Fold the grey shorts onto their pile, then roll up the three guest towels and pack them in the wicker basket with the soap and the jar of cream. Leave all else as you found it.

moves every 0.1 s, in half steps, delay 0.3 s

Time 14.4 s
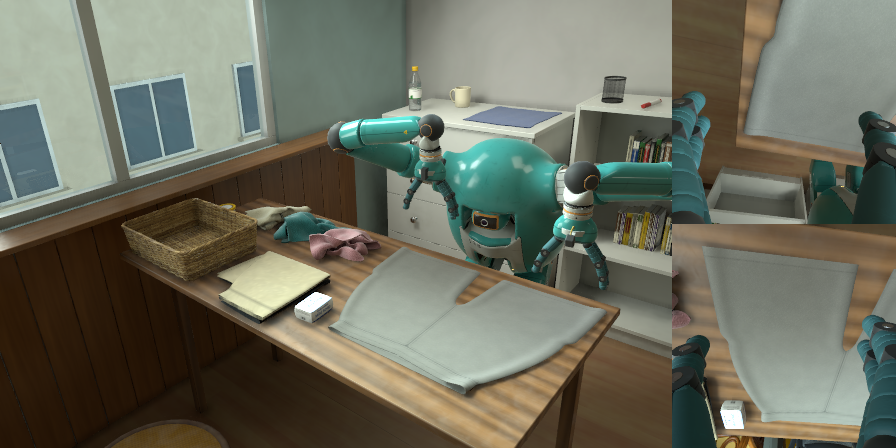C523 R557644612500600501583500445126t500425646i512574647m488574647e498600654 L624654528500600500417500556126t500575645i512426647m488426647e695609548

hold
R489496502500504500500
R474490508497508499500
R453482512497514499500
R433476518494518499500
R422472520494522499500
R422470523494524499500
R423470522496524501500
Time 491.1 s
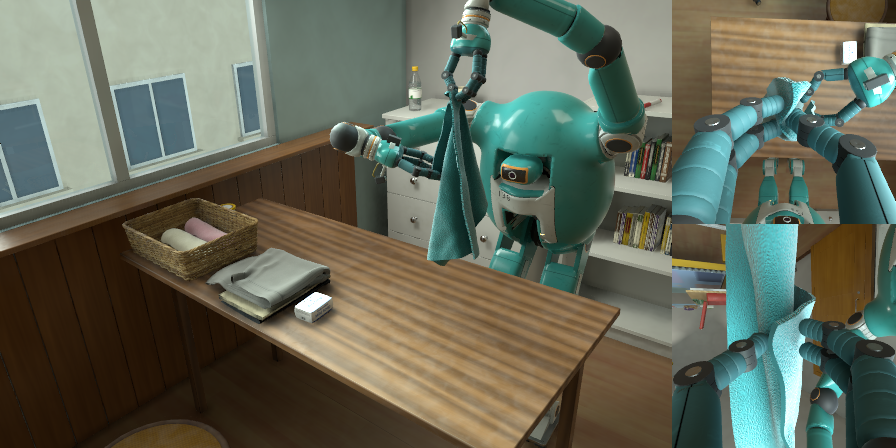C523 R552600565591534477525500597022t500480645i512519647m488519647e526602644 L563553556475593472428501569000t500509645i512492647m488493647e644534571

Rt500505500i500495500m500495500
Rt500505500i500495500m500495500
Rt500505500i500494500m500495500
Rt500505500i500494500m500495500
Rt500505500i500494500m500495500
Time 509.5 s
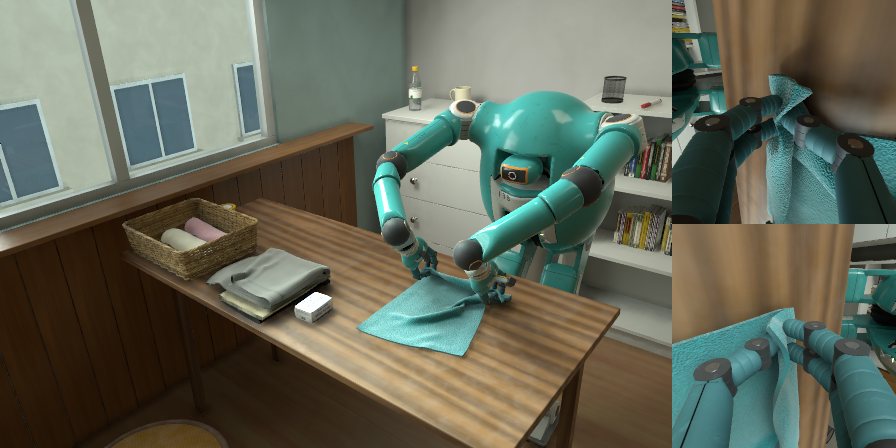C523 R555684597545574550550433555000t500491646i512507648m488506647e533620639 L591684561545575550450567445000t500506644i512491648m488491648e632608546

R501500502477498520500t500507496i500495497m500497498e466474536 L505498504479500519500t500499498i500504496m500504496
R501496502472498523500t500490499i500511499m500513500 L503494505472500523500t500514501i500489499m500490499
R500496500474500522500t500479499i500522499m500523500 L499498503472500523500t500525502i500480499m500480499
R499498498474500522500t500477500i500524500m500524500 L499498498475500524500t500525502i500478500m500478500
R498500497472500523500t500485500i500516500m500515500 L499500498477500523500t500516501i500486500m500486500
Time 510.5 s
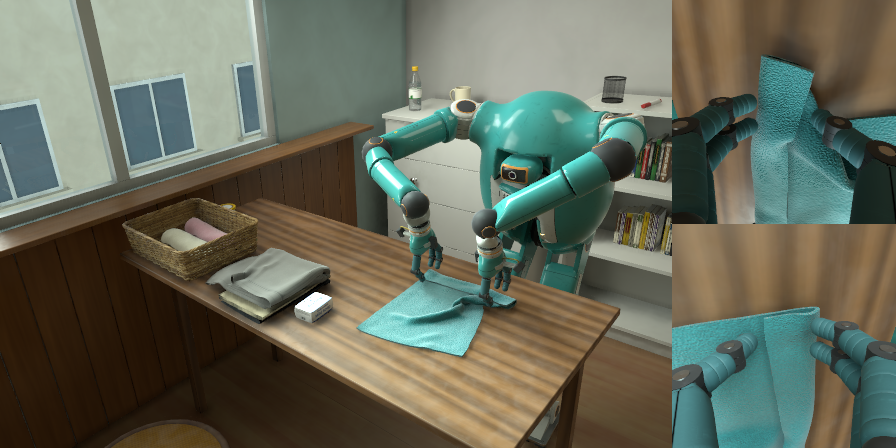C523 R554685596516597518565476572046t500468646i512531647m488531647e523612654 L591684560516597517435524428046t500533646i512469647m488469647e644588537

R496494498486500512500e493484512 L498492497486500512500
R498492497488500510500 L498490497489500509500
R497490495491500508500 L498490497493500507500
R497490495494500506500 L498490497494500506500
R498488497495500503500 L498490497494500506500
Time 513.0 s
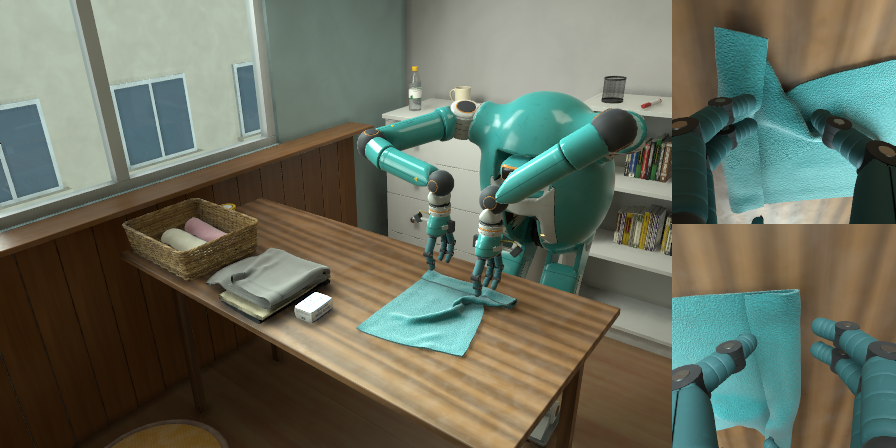C523 R562679599500600500567500574046t500468646i512531647m488531647e520607659 L581678556491599490433487426046t500532646i512469647m488469647e643575540

L472524468493500507500
L483530482493500504500
L493534493e486516507
L496530498e487514506
L500518500
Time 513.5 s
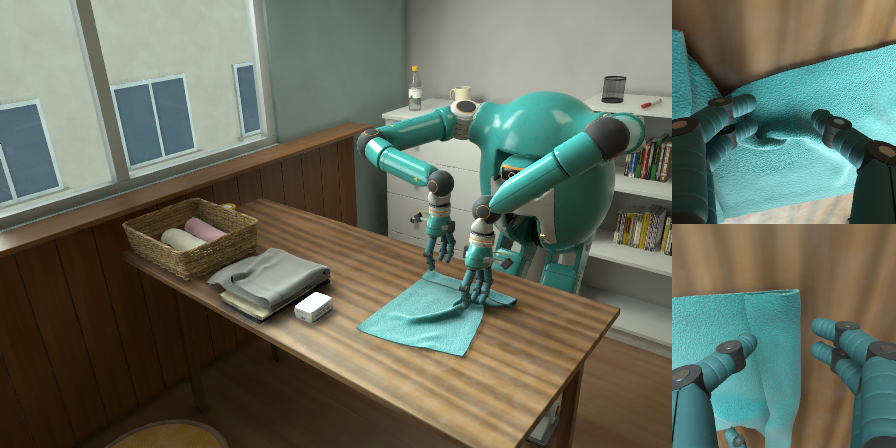C523 R562679599500600500567500574046t500468646i512531647m488531647e520607659 L572682547485597483435477428046t500532646i512469647m488469647e640580541

L503510501
hold
hold
hold
L500502500
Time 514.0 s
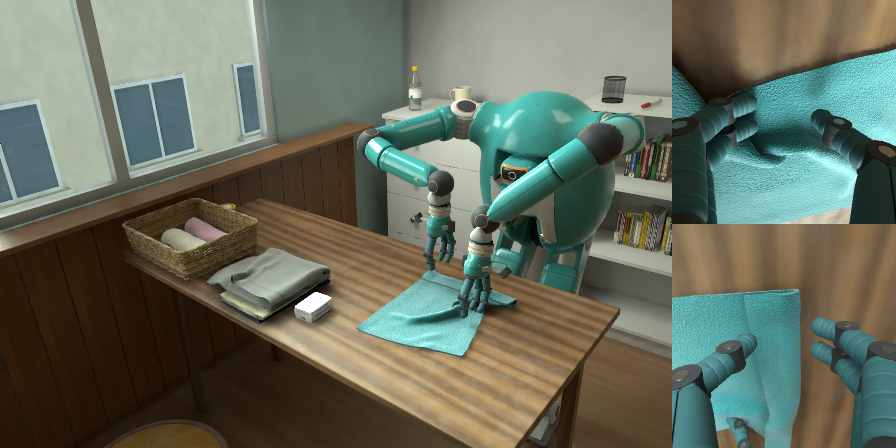C523 R562679599500600500567500574046t500468646i512531647m488531647e520607659 L572686547485597482435477428046t500532646i512469646m488469646e638582542

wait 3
L503502498m500499501
L508502495
L512502490
L514502488
L517502489
L517502489
L517502486i500499501m500498500
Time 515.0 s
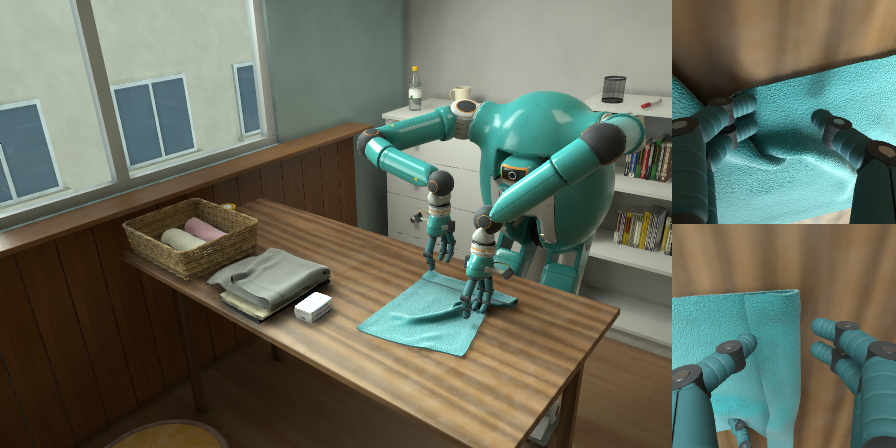C523 R562679599500600500567500574046t500468646i512531647m488531647e520607659 L574686545484597482435477428046t500532646i512469646m488470647e640582541

L517502486
L518502488
L518504488i500498500
L516504487
L512502490
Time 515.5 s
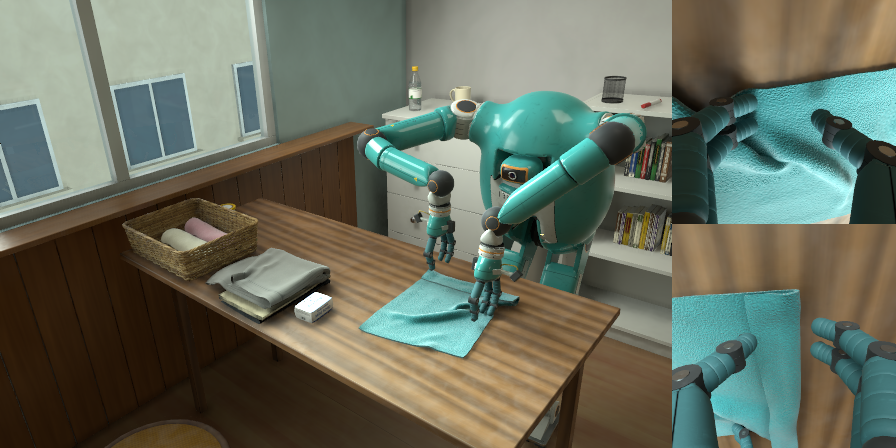C523 R562679599500600500567500574046t500468646i512531647m488531647e520607659 L578686542484597482435477428046t500532646i512470647m488469647e643581539

Lm500498500
L503502498
hold
hold
L500488500
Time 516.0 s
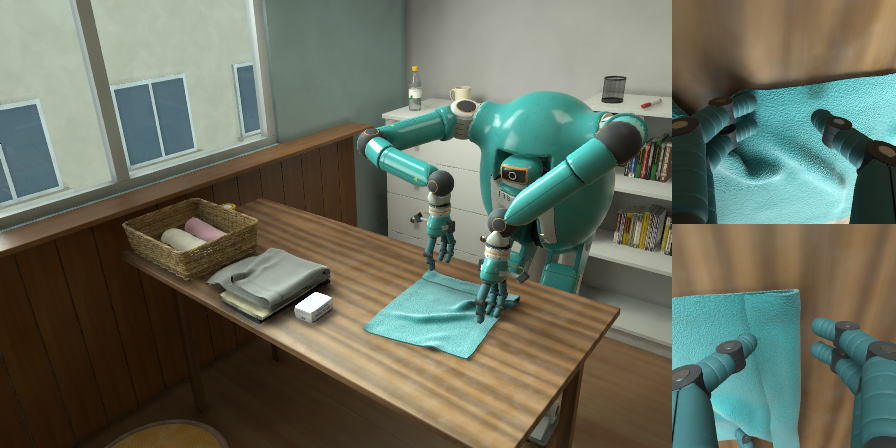C523 R562679599500600500567500574046t500468646i512531647m488531647e520607659 L581686540485597482435477428046t500532646i512469646m488469646e645581537

L503474501i500497501
L503464505502500499500i500499500m500499500
L506462513507500496500i500501500m500501500
L513466527510500493500
L521474543512500490500
L526486550512500490500
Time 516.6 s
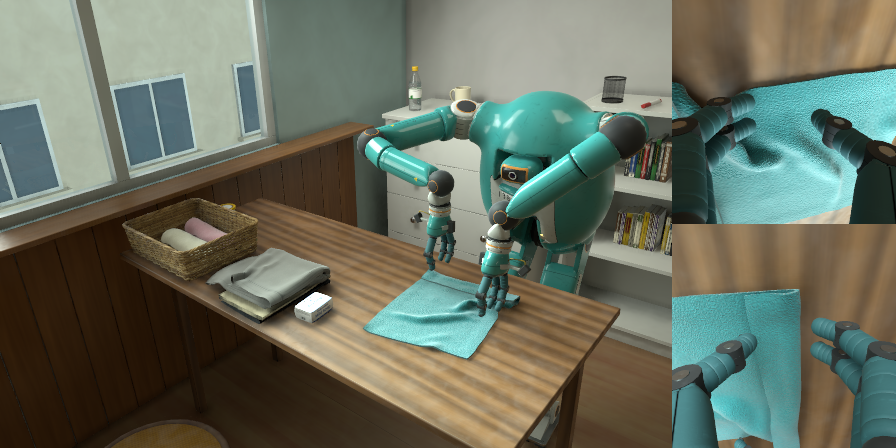C523 R562679599500600500567500575046t500468646i512531647m488531647e520607659 L582680542486598484435479427048t500532646i512468647m488468647e648577537

L526494547511500491500
L530500545509500492500
L530502545509500492500e499492503
L531506544507500493500e499492503
L531510544508500495500e498500501
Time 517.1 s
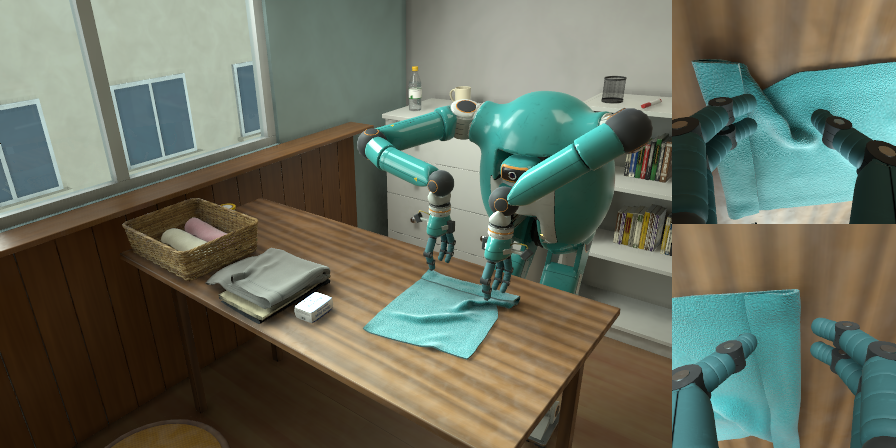C523 R562679599500600500567500574046t500468646i512531647m488531647e520607659 L589676554494600494433491426047t500532646i512469647m488469647e650574537

L526510536507500496500
L519508526
L509504513502500499500
hold
hold
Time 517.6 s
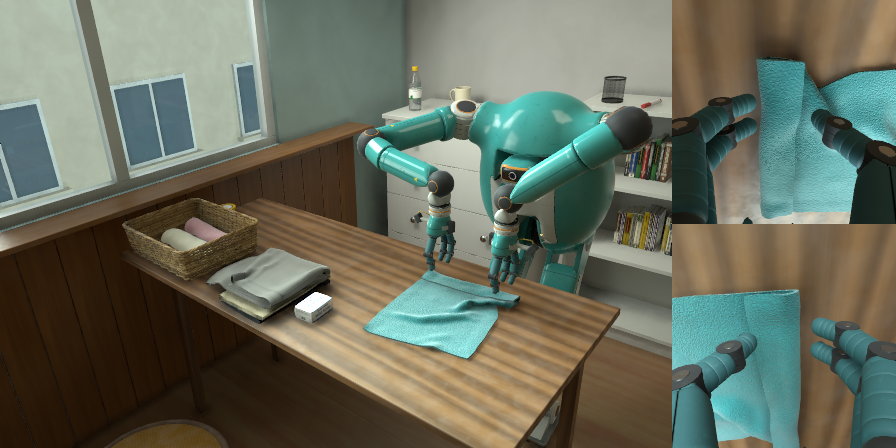C523 R562679599500600500567500574046t500468646i512531647m488531647e520607659 L596678564499600499433499426047t500532646i512469647m488469647e650573537

hold
R504504499498500501500t500502500i500498500m500498500 L503504501t500498500i500502500m500501500
R508510502497500502500t500506499i500495499m500495499 L505510504497502502500t500494499i500505499m500504499
R511518502495500503500t500502499i500498499m500498499 L507516503493502504500t500498500i500502500m500501500
R511522502493502504500t500507499i500494499m500494499 L505520504493500504500t500493498i500505499m500505499
R508524502493502504500t500502500i500499500m500498500 L504522502t500499500i500501500m500502500
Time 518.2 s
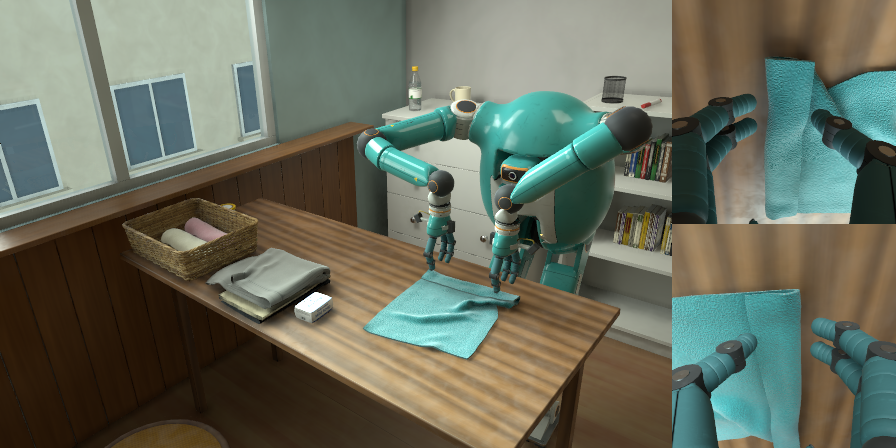C523 R562680599499600499567501574045t500469646i512530647m488530647e520608659 L597679564499600499433499426045t500532646i512470647m488469647e649574537

R504524502t500506499i500495499m500495499 L502524503498500501500t500496500i500503500m500502500
R501524502t500497501i500501501m500502501 L500524500498500501500t500502501i500499501m500500501
R500526500 L500524500i500499500
R500522500t500496501m500503501 L502520499
R500516500 L502516499t500502500
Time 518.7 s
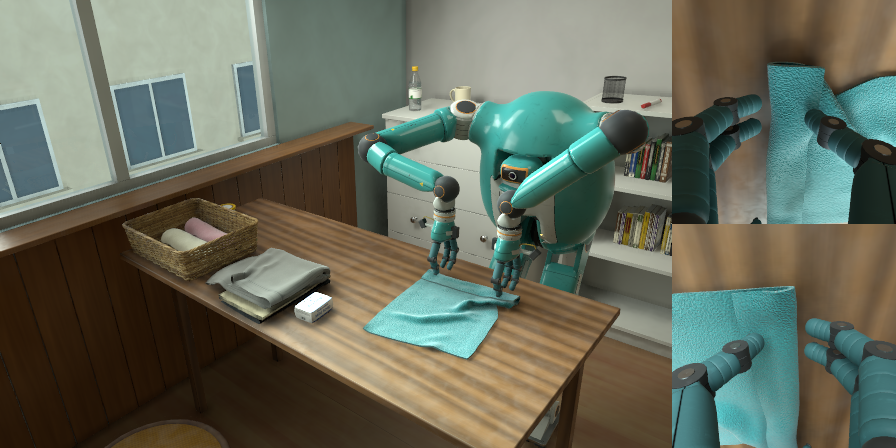C523 R564685599496600495567506574032t500475644i512525646m488525646e521612659 L598685565496600495433494426036t500526645i512474646m488473646e647576538

Ri500501500 L500510500
hold
hold
R497508499501498502500t500503500i500496500m500496500 L502508499t500498501i500504500m500505500
R496510498t500504500i500495500m500495500 L501510497t500497501
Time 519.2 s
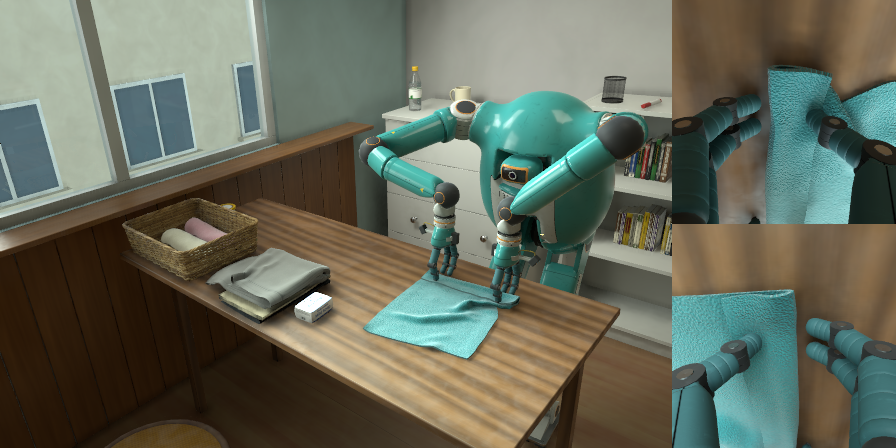C523 R564689599496600495567507574038t500472645i512527647m488527647e521614659 L598688565495600495433493426038t500528645i512473646m488472647e646578538

R493510497499500503500t500504500 L501510497t500497501i500504501m500506500
R493510497t500504500i500495500m500495500 L499510498502500499500t500496501i500504501m500506500
R493510497t500504500i500495500m500495500 L501510497t500496500i500505500m500506500
R493510497499500503500t500504500i500495500 L501510497502500499500t500496501i500506500m500506500
Rt500504500i500495500m500496500 Lt500501500i500506499m500506499
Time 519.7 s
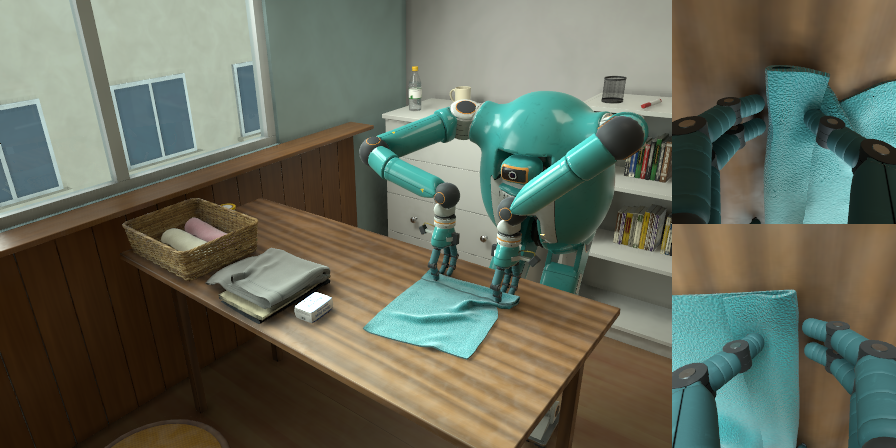C523 R564689599495600494567507574031t500475645i512522646m488525646e521614658 L597688565495600494433492427031t500525645i512476647m488478647e646579538

R496510498499500503500t500504500i500495500m500496500 L501510497500498500500i500506500m500506500e493500504
R495508496t500504500i500495500 Li500506500m500506500e493500504
R493508497498500501500t500504500i500495500m500496500 L501510497500500500500i500505500m500505500
R496508498497500502500t500504500i500495500m500496500 L499510496500500500500i500506500m500506500
R496508498t500504500i500495500 L498508497500500500500i500506500m500506500
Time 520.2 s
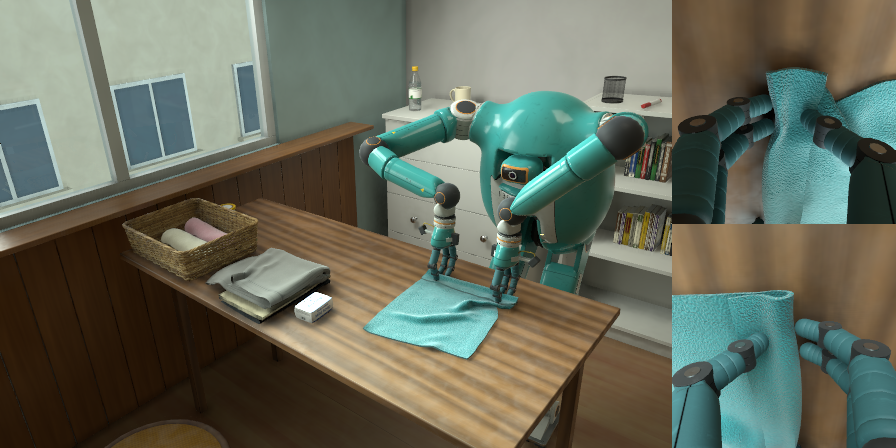C523 R563689598494600493566509574022t500479645i512517647m488520646e521613658 L597688564493600493433490426021t500523644i512484647m488486647e645578538

R496508498498500504500t500504500i500495500m500497501 L498508497497500499500i500506500m500506500
R496508498498500504500t500505500i500495500m500497501 L498508494498500501500i500506499m500507499
R497508499498500504500i500495500m500497501 L498508494497500502500i500506499m500507499
R496508498497500502500t500505500i500495500m500496501 L499508496497500502500i500506499m500507499
Rt500501500i500494500m500496501 Li500505500
